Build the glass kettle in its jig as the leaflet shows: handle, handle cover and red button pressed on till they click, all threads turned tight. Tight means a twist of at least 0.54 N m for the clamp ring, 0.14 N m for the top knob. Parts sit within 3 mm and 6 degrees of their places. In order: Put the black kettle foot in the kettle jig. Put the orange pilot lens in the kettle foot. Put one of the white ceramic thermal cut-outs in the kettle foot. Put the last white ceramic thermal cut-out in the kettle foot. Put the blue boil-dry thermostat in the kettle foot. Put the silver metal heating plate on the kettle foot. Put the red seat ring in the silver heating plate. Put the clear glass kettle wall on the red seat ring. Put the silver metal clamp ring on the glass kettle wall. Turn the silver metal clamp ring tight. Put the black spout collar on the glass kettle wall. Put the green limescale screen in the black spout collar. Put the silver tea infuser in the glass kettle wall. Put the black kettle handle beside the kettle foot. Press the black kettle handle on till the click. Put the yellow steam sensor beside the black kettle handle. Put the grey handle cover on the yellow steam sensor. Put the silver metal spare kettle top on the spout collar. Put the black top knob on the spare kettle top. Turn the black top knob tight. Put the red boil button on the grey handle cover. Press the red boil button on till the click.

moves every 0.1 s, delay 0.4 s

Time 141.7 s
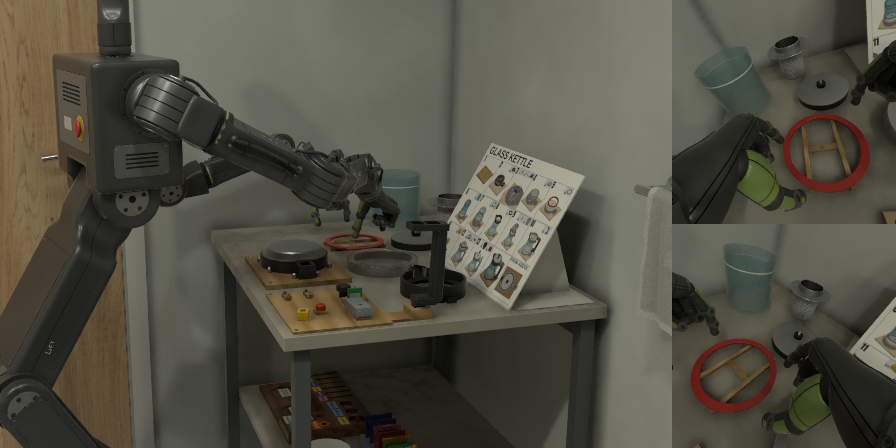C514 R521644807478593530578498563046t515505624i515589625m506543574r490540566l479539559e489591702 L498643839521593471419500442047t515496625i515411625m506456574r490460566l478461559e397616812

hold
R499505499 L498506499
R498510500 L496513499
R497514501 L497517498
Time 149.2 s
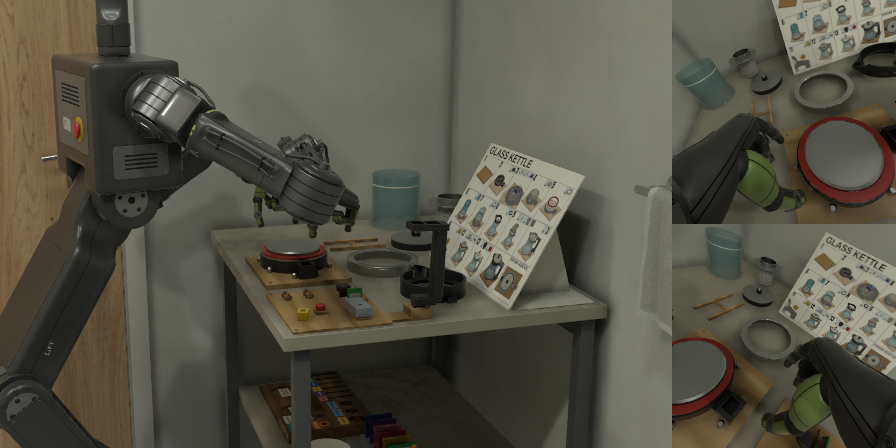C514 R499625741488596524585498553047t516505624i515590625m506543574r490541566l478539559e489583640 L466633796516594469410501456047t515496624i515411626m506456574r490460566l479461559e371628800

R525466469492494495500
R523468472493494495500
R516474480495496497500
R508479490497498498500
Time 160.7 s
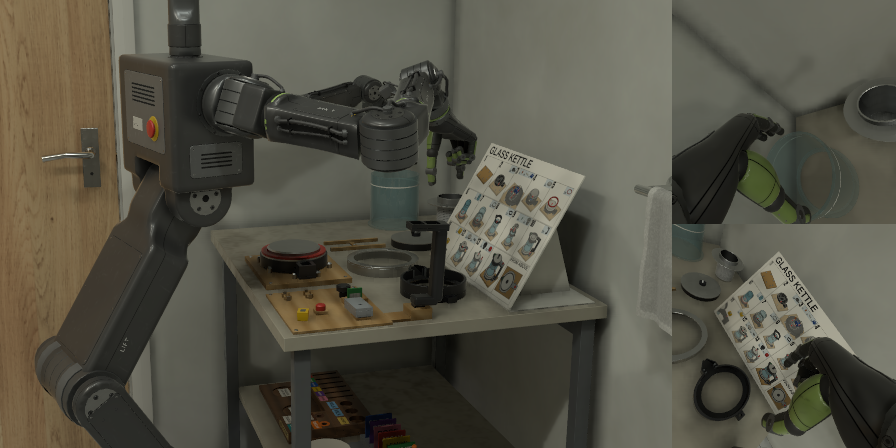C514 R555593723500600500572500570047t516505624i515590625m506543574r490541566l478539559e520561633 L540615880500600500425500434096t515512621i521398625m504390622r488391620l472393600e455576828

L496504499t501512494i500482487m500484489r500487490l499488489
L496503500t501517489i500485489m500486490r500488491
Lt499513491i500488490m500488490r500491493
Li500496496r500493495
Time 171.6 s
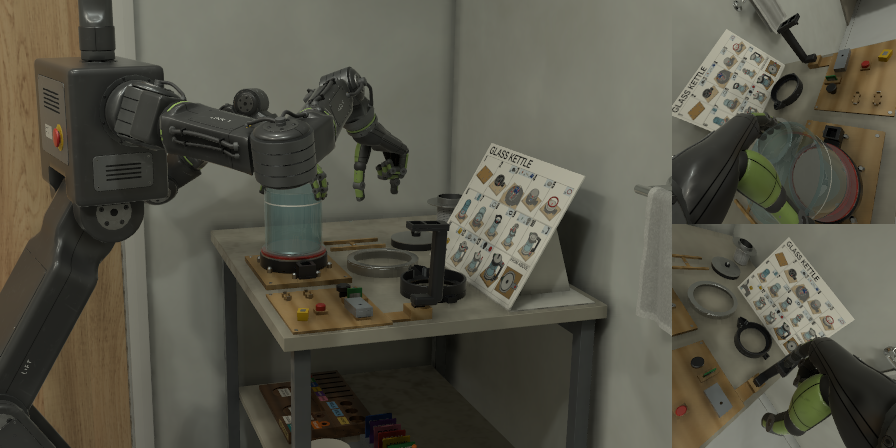C514 R519594688500600500575500566047t516505624i515590625m506543574r490541566l478539559e480561600 L475613774503600501409503541096t517524617i521386619m504385620r487388619l472392599e394611797

Lt498503496i500494496m500495496r500491493l499492492
L498499500t500499500r500496497
L498492501
L498484501t501499501
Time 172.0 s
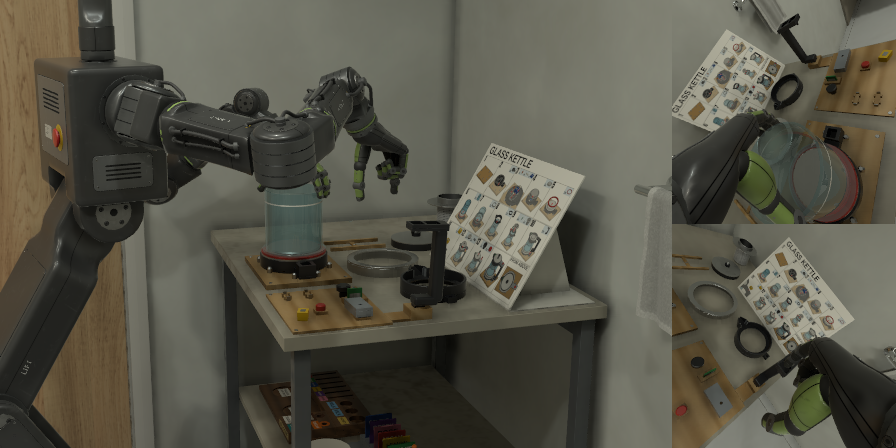C514 R519594688500600500575500566047t516505624i515590625m506543574r490541566l478539559e480561600 L475613774503600501409503541096t515532612i521378613m504377614r487379613l471383592e394611797

L499476501
L499473500
L499476500
L499482500e508488508
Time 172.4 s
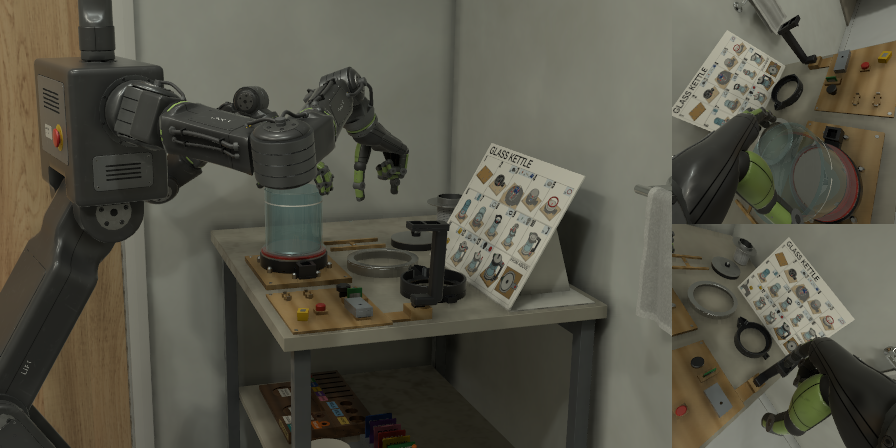C514 R519594688500600500575500566047t516505624i515590625m506543574r490541566l478539559e480561600 L475611774503600501409503541096t514533610i521375611m504374612r487373608l470378587e395611797

L498490500e503491507
L498497501
L498499501500500500500
hold
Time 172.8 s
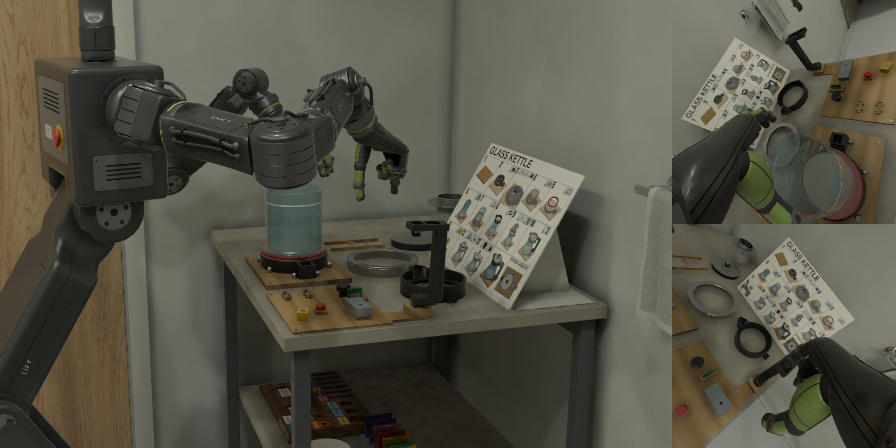C514 R520594688500600500575500566047t516505624i515590625m506543574r490541566l478539559e480561600 L475601774503600501409503541096t515532610i521375611m504374612r487373608l470378587e400606799

hold
Lt501498502i499502502m500507502r500502501
Lt501493506i497508507m500538504r500520507l500506506
Lt501486510i495515511m501569486r500565499l504542519
Lt501483510i495517510m502569469r502579473l507574502
Lt501486507m502544463r503563455l508574469
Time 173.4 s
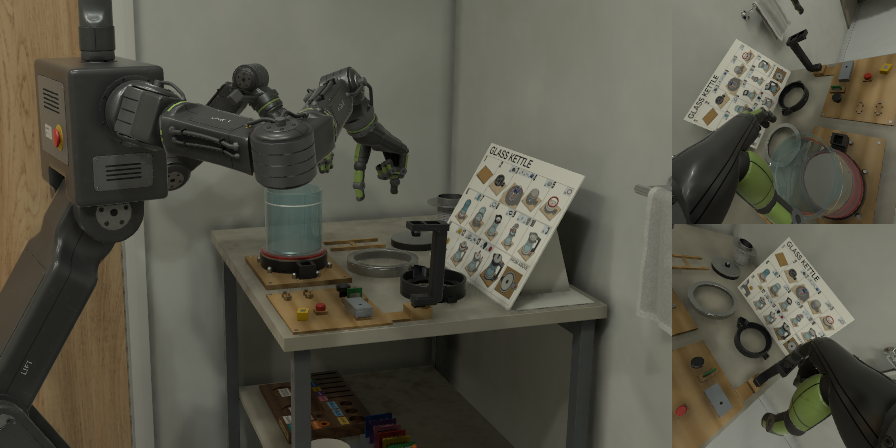C514 R519594688500600500575500566047t516505624i515590625m506543574r490541566l478539559e480561600 L475600774503600501409502541096t515532610i521375611m504374612r487373608l470378587e401604801

Lt500492504r503527462l505543456
Lm501504490r501506482l502511468
Lm500502493
Lt499499500r500500495l501500496
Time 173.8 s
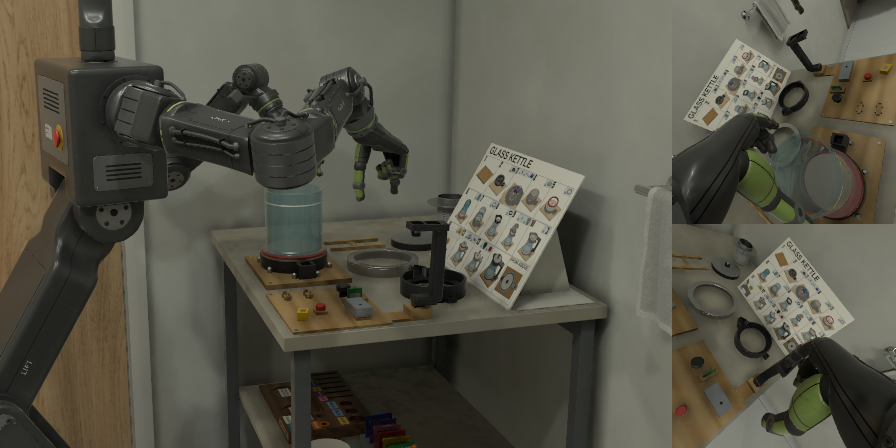C514 R519594688500600500575500566047t516505624i515590625m506543574r490541566l478539559e480561600 L475600774503600501409502541092t516520619i517387621m505439602r487433608l473418605e401604801

Lm500501497r500500498 B500497493
Lr500500498 B500492479
Lr500500498 B499488466
B499487464
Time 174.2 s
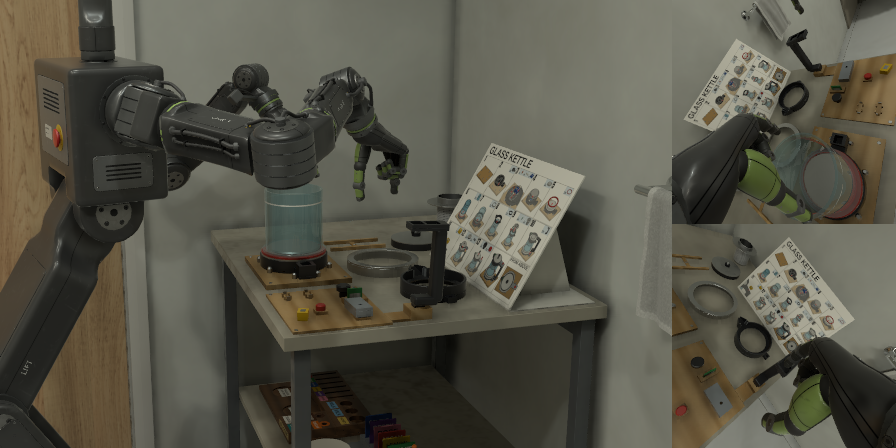C514 R519594688500600500575500566047t516505624i515590625m506543574r490541566l478539559e480561600 L475600774503600501409502541073t516513623i515394623m506455578r490460570l478461561e401604801

B500491476
hold
hold
hold
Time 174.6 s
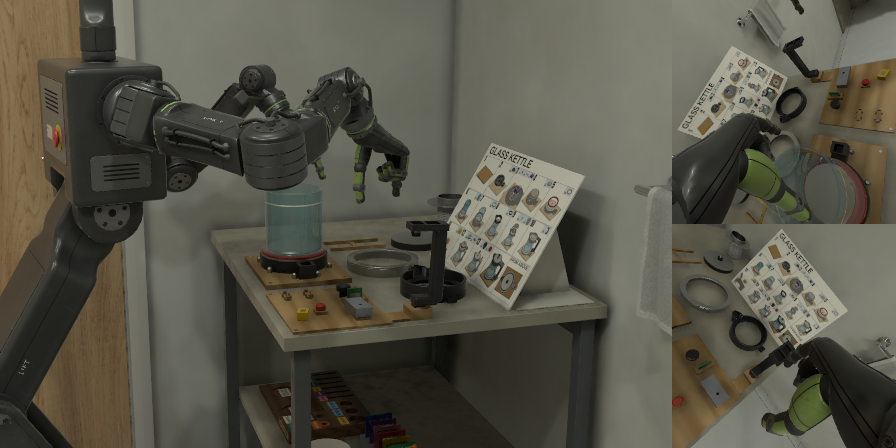C514 R520593679500600500579500562047t516505624i515590625m506543574r490541566l478539559e476561592 L480600767503600500411503546072t515512623i515394623m506456574r490460568l479461559e408604797

hold
hold
hold
hold
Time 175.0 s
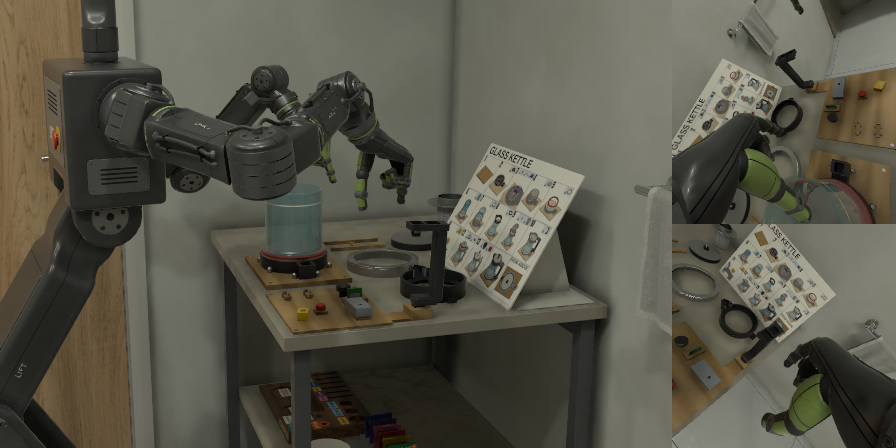C514 R521594670500600501581500558047t516505624i515590625m506543574r490541566l478539559e473561587 L485600760503600501413502550072t515512623i515394623m506456574r490460566l479461559e413604794

hold
hold
hold
hold
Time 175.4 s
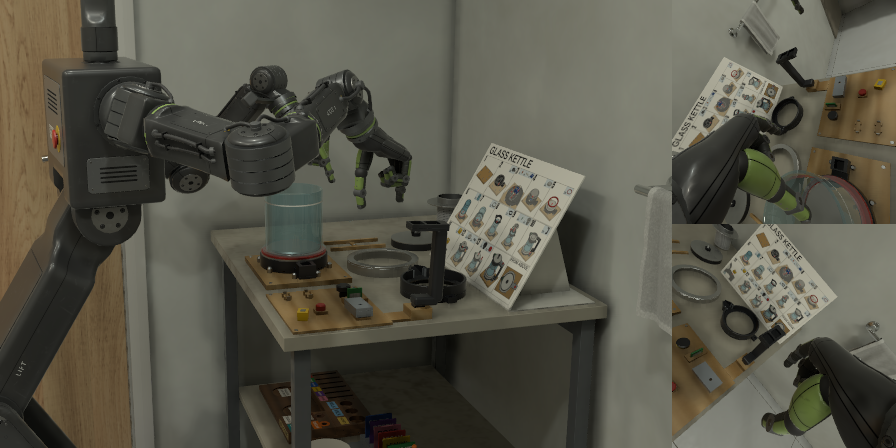C514 R520594671500600500581500558047t516505624i515590625m506543574r490541566l478539559e472561587 L484600760503600501413502549072t515512623i515394623m506456574r490460566l479461559e413604794

hold
hold
hold
hold
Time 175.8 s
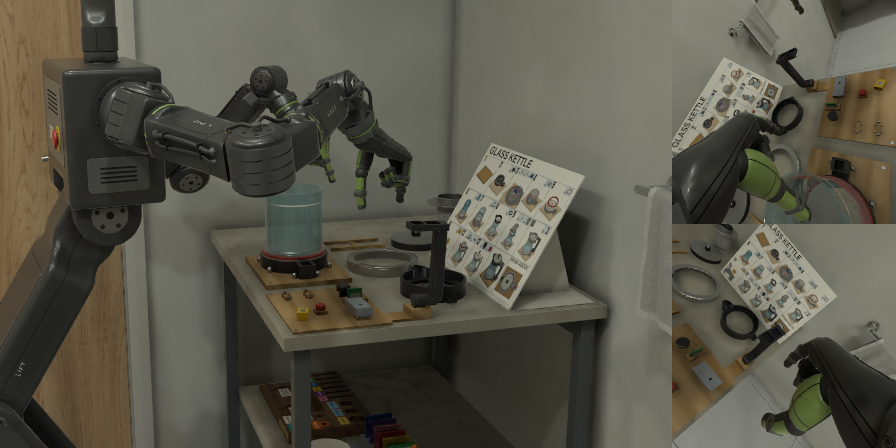C514 R520594671500600500581500558047t516505624i515590625m506543574r490541566l478539559e473561587 L484600760503600501413502549072t515512623i515394623m506456574r490460566l479461559e413604794

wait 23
R500501509501502500500t500496500i500504500 L505499507498497500500t501492501i500512502
R501503520503503501500 L512499514496494501500
R502507534504505502500i500503500 L520498524493491502500i500511502
R504509544505507502500 L526498530491488502500t500496501
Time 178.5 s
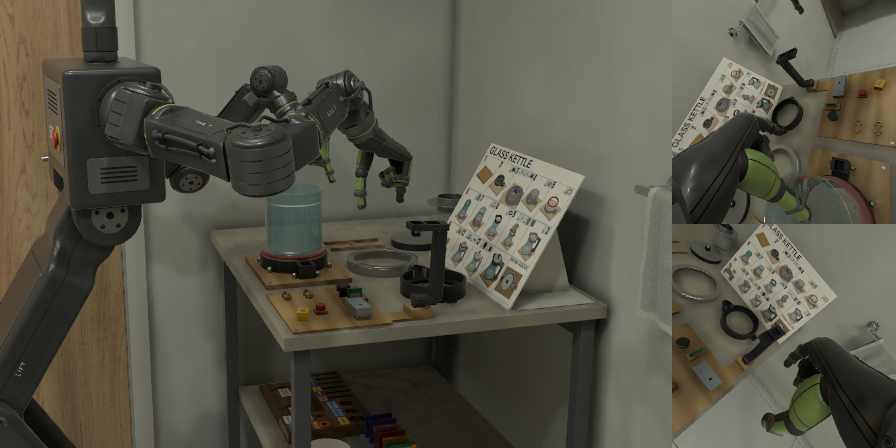C514 R520594670500600500581500558047t516505624i515590625m506543574r490541566l478539559e473561587 L484600760503600501413502549072t515512623i515394623m506456574r490460566l479461559e413604794

R504511551506509502500 L530499534490486502500
R504512553507509502500 L531499536490485502500t500501500
R503517551507509502500 L530502536490485502500t500497501i500509501m500500499r500500499
R503522549507509502500 L529509534491486501500t500498500i499500500m500500499r500499500
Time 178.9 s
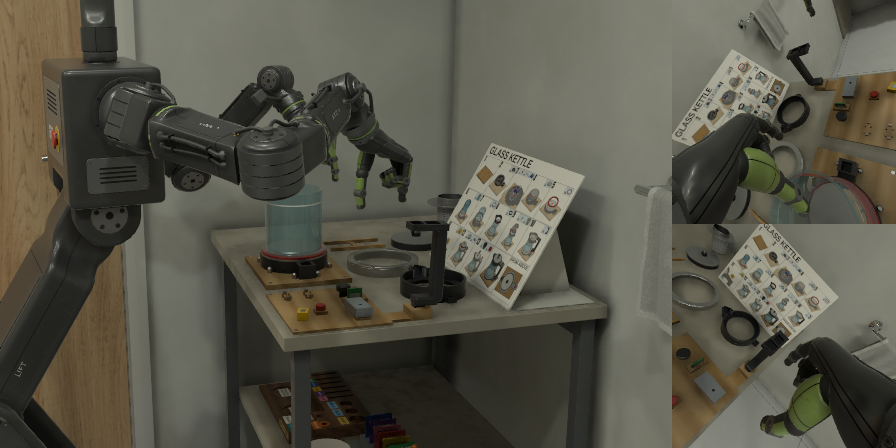C514 R521595678499600504584499555052t516501624i515593625m506543574r490541566l478539559e478564592 L490600765501600495409503542059t515505624i515405625m506456574r490460566l479461559e414602794

R503528547507508502500e511521539 L526522530492487501500i500498499m499500500
R503531546507508502500e508520538 L522534526493489501500t500501499i500495499m500500501
R503533544506508502500 L518543521494491501500t499500499
R504533544506507501500 L516547518495492501500t499496500i500506501m501500500
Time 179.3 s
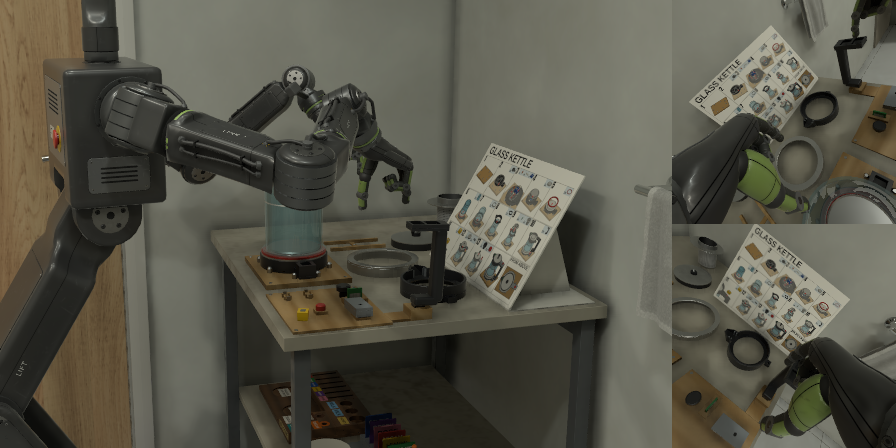C514 R524602701496599514590498543052t516501624i515593625m506543574r490541566l478539559e488572610 L503600780500598480402504522056t515504625i515408626m506456574r490460566l479461559e419598795

R504533544506507501500 L515547517496492500500t500482501i501520500m500500497r500500497l500499498
R503532544507508502500 L514546517496492500500t500498500i500504500m500500499r500501500l500499500
R503533543507508502500 L513543516496493500500t500504499i500493499l500500501
R504533542506508502500 L512537514497494500500m500500502
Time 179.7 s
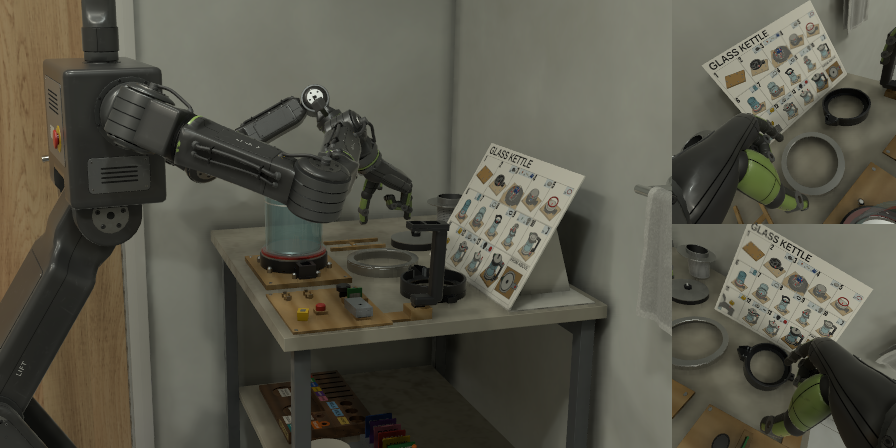C514 R525615721495597523595497532052t516501624i515593625m506543574r490541566l478539559e492581627 L514614791501595468400503505055t515501625i515407625m506456575r490459566l479461559e421598793

R504531540505507501500e490514542 L508527510498495500500t500505499m500500501
R503527536505507501500e489510539 L505517506498496500500
R502520527504505501500 L502508502
R501514517503503500500
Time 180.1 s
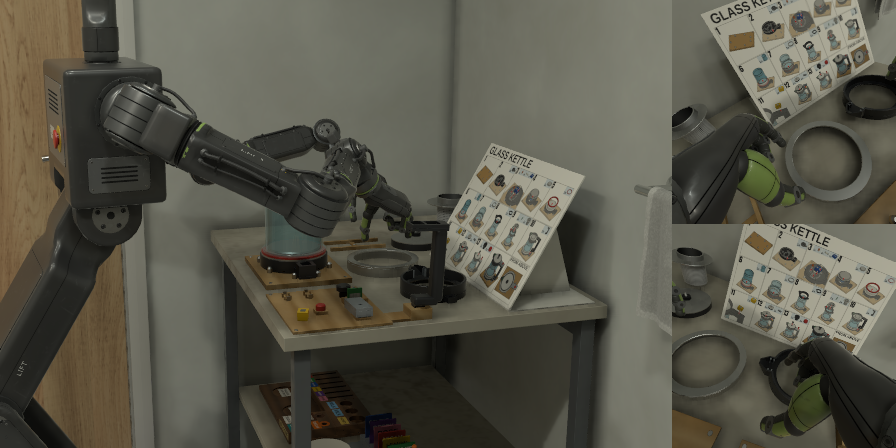C514 R527630741495594533598498521052t516501624i515593625m506543574r490541566l478539559e490591644 L520634799504592462400502494044t515495625i515414626m506456573r490460566l479461559e425597789

R502506507502502500500t499499500 L498499499501500500500
hold
hold
hold
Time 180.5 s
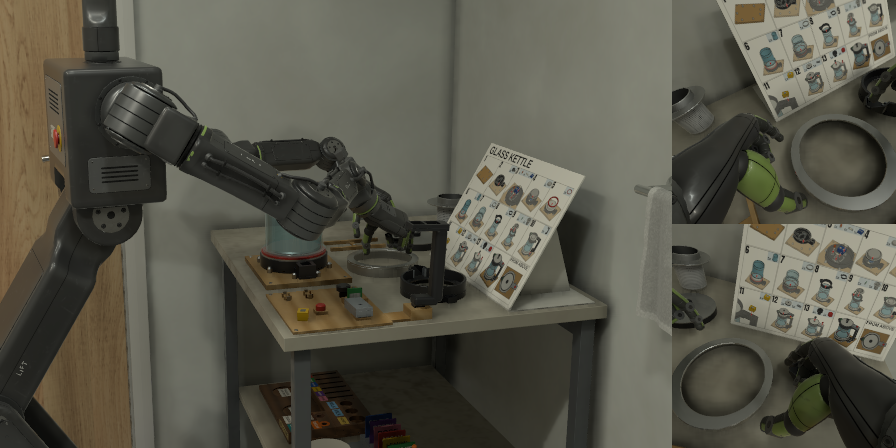C514 R529642757496592539599499512052t516501624i515593625m506543574r490541566l478539559e485596660 L524643802505591459401501489053t515500624i515407625m506456574r490460566l479461560e429593788

hold
hold
R499499498 L499497497
R500498497 L498497496
hold
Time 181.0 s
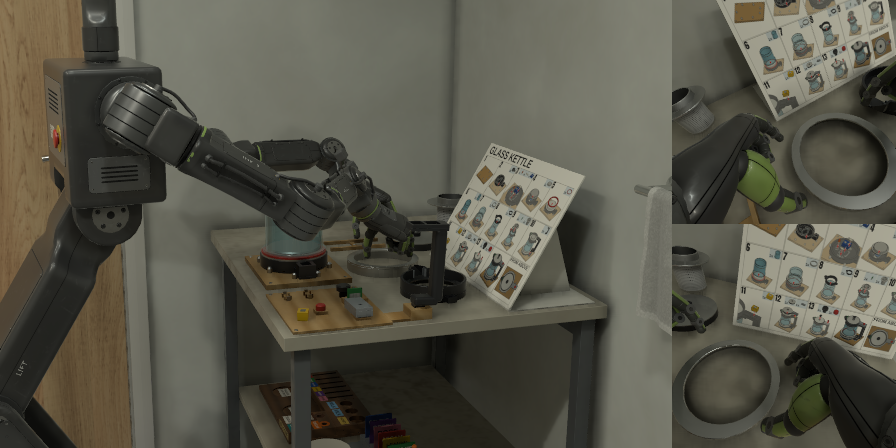C514 R529643759496591541599499511053t515500624i515593625m506543574r490541566l478539559e484597663 L523643802505591459401501489053t515500624i515407625m506456574r490460566l479461560e429593788

hold
R499499499
hold
R499501499 L499501499
R499507499 L499507499
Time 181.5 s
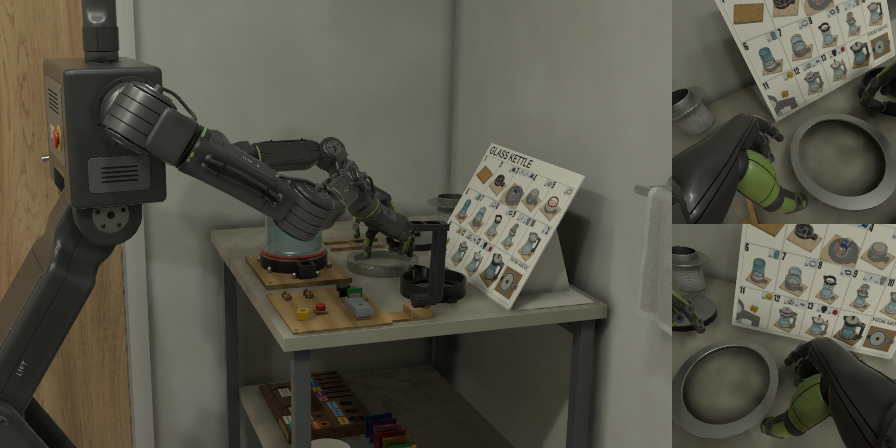C514 R529643758496591541599499511053t515500624i515593625m506543574r490541566l478539559e484597662 L523643801505591459401501489053t515500624i515407625m506456574r490460566l479461560e429594788

R499512500 L499513498
R498516501 L499516497
R498516501 L499514496
R499512501 L498511496
R499507502 L498507495
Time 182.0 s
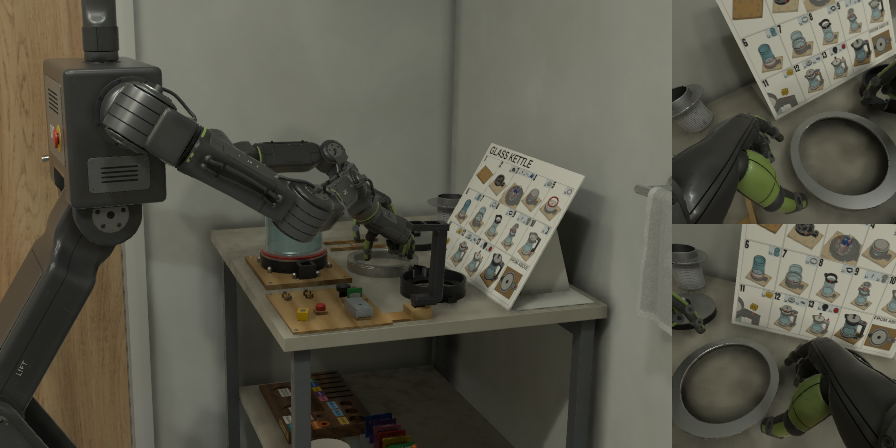C514 R529646758496591541599499511053t515500624i515593625m506543574r490541566l478539559e484597662 L523645802505591459401501489053t515500624i515407625m506456574r490460566l479461560e429593787

R498503504 L499502493
R498500505 L499499492
R499499505 L498499492
R499498505t501506500i500495500 L498498493t500495500i500506500
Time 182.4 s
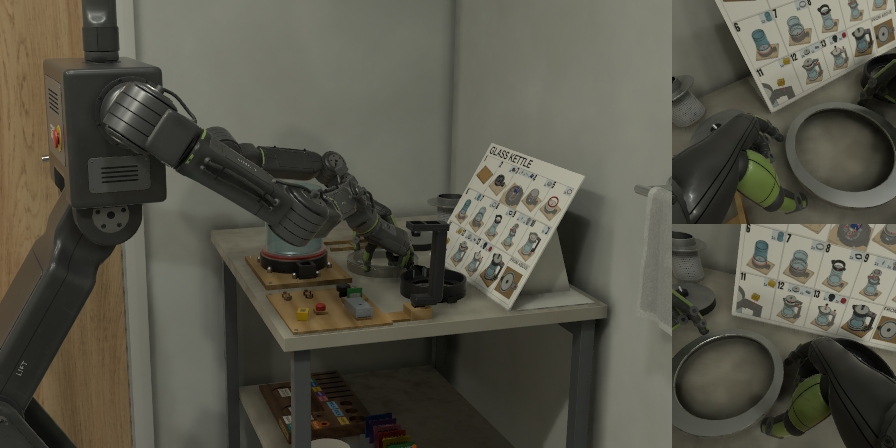C514 R529652759496591541599499511053t515500624i515593625m506543574r490541566l478539559e481599664 L523652801505591459401501489053t515500624i515407625m506456574r490460566l479461560e432592786

R498498505 L499498492
R498498505i501495500 L499498492t501495500
R498498505t503503501i502498501 L499498492t502498500i502504501
Rt504508501i502493501m500500499r500500499 Lt503493501i503509502m500500499r500499499l500500499
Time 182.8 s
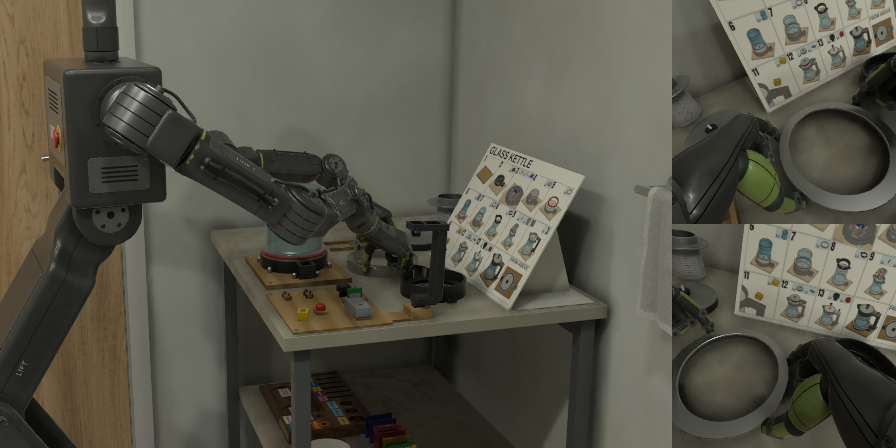C514 R529653761496591540599499511054t513500624i514593625m506543574r490541566l478539559e480600667 L524652799505591460401501489053t514499624i514406625m506456574r490460566l479461560e431594785

Rt504513501i502488501m500500497r500500497l501500497 Lt503489501i503513502m500500497r500500497l501500497
hold
R497496503m500500497r500500497 L499496493i504513501m500500497r500500497
R497488503m500500497r500500497l501501497 L499489493m500500497r500500497l501500497
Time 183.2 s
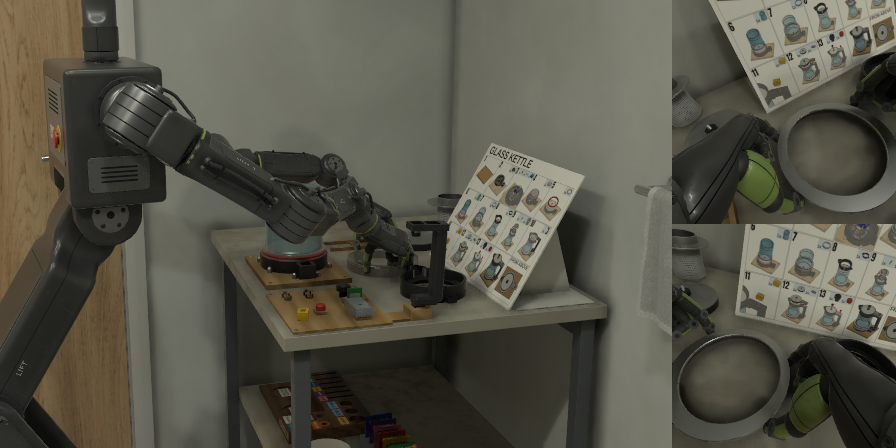C514 R529653762497592540599499510053t511500624i513593625m506543574r490541566l478539559e480599668 L524652798506591460401501488052t512498624i512406624m506456574r490460566l479461560e430595785

R497479503e506491500 L499481493
R497470503m500500497r500500497 L498473493m500500497r500500497
R496464503m500500497r500501497l500500498 L497466493m500500497r500500497l500500498
R495457503 L497459493
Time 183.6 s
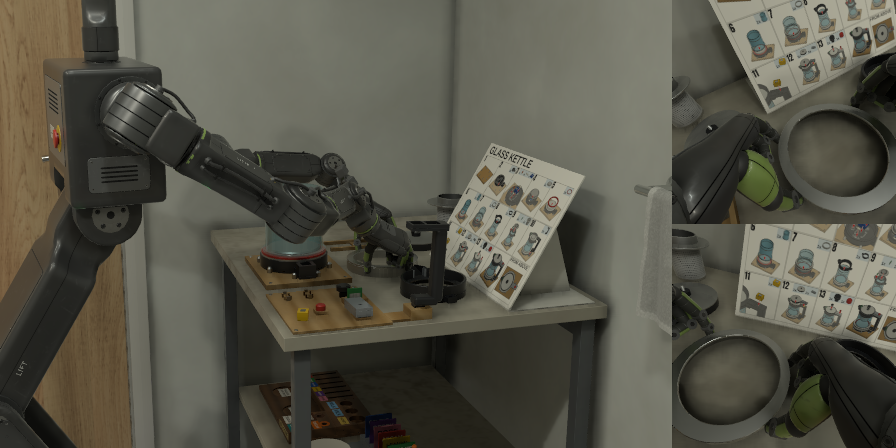C514 R529652762496592540599499510051t509501624i512591625m506544571r490541562l479539557e480599668 L524651798506591460401501488047t511495624i512409625m506456571r490460563l479461557e430596785

R495452503m500500497r500501497l500500498 L497455493m500500497r500499497l500499498
R495450503501498500500e511480502 L497453493
R495449503m500500497r500501498l500501498e511478503 L497452493m500500497l500499499
R495449503e510478504 L497451493500501500500
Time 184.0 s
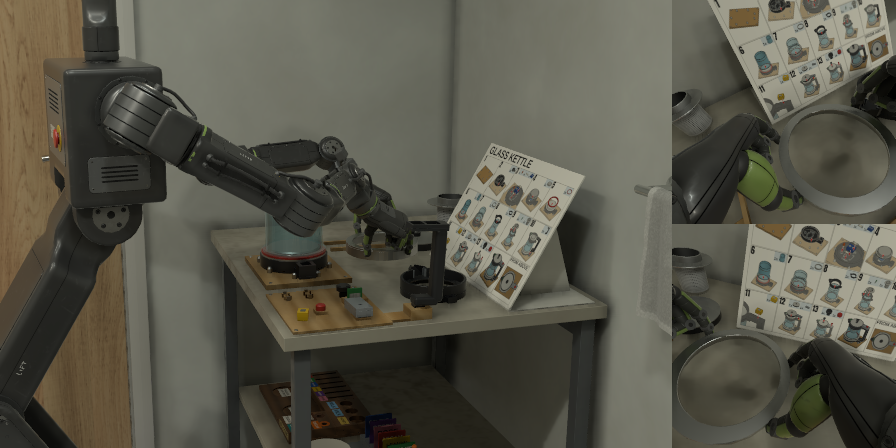C514 R529641762497592540599499510050t509502624i512591625m506544567r490541559l479540554e483596666 L523639798506591460401501488047t511495624i512410625m506456567r490460560l479461554e427597787

R493451503e508479505 L494452493500500501500m500499498r499499499l500499499
R489453502501498500500m500501499r500501499l500501500 L490454492499500501500
R482459502501497499500 L482461492499499500500
R471470501501495499500 L469472491499498500500r500498499l500499499
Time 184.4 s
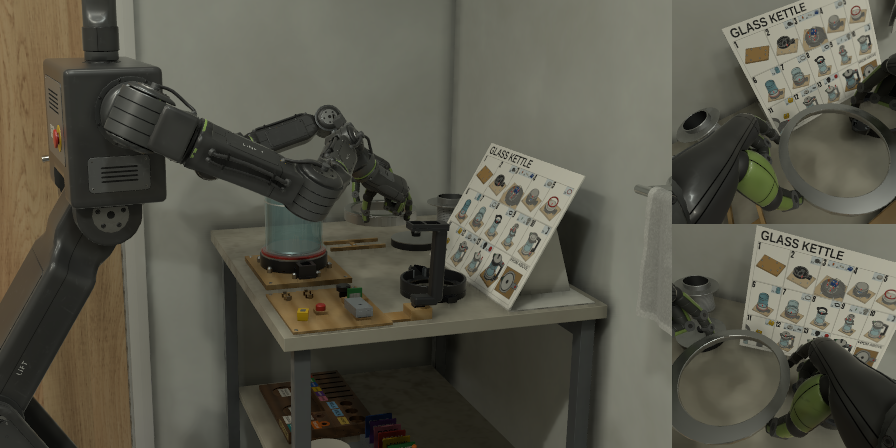C514 R528621762496592540599499511050t509502624i512591625m506544564r490542557l478541551e488588665 L522620798506591460401501488047t511495624i512410625m506456564r491460557l479460552e426595790

R462481500500494500500 L458483490499497500500
R456489500501493500500 L452491490499496500500
R455494500501493500500e499504499 L450496489499496501500
R454497499501493501500e499503500 L449498489499496501500
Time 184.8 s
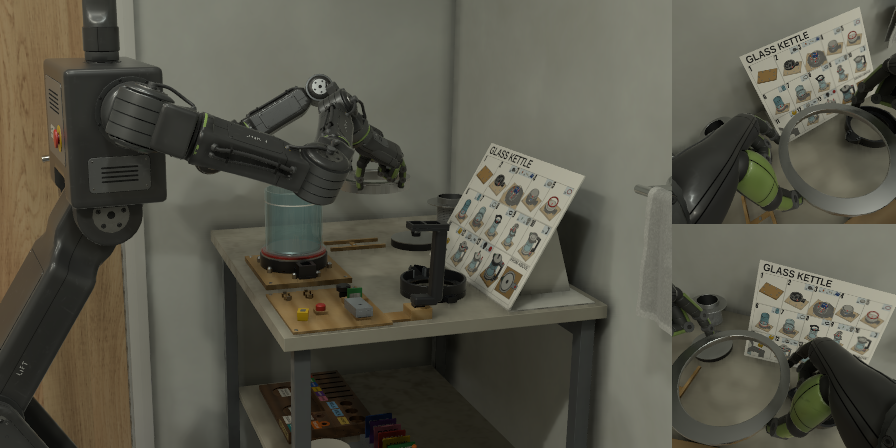C514 R523604762496592540599499513051t508502623i512591625m506544563r490543556l478542551e491581665 L517603798507592461401501485047t511495624i512410625m506455563r490459557l479459551e425592793

R455497499501493501500 L450498489499496501500
R455498500501493500500 L450499489499496501500
R457501500501493500500 L453502489499496501500
R462507500501494500500 L460508490499497500500
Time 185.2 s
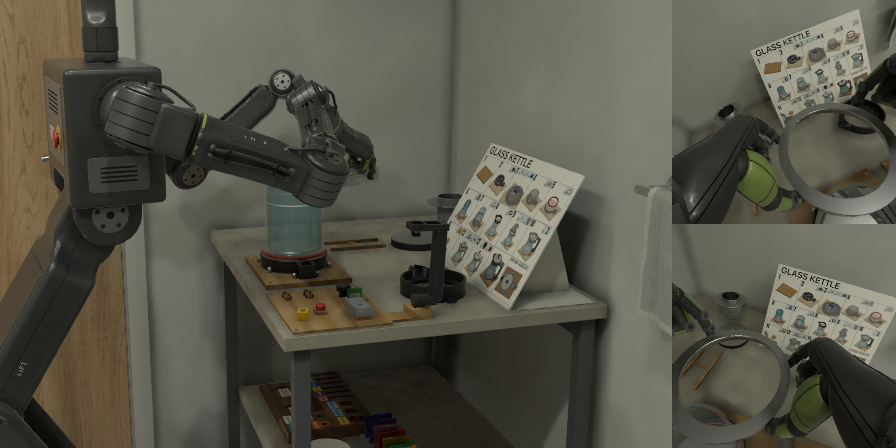C514 R506601761493592539598499521051t508502624i512591625m506545563r490543556l478542551e491582664 L496600796511592461403502476047t511495624i512410625m506455563r490457556l478458551e411602797

R471512501501495500500 L470514491499498500500
R483514502 L484516492
R491512502 L494513493
L499506493
